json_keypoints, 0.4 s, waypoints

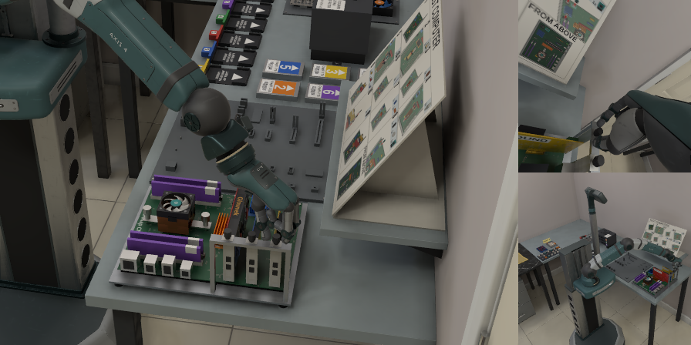R 374 685 151, 4 8 -100, 43 90 9, 8, tips 11 30 125, 21 60 126, 6 44 69. Base. Camera 1377 802 1040, -79 -12 -60, -16 99 2
{"arm": {"points": [369.6, 675.8, 270.1, 368.3, 672.7, 149.4, 380.2, 697.5, 151.8], "thumb": [10.9, 29.8, 124.6], "index": [20.8, 60.2, 125.6], "middle": [6.4, 44.5, 69.3]}, "base": [0.0, 0.0, 0.000]}

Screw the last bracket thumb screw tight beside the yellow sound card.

{"arm": {"points": [369.4, 675.8, 270.5, 370.3, 676.1, 150.1, 378.8, 694.1, 151.8], "thumb": [10.1, 43.4, 123.6], "index": [23.4, 46.4, 123.6], "middle": [6.3, 44.4, 69.3]}, "base": [0.1, 0.0, -0.001]}
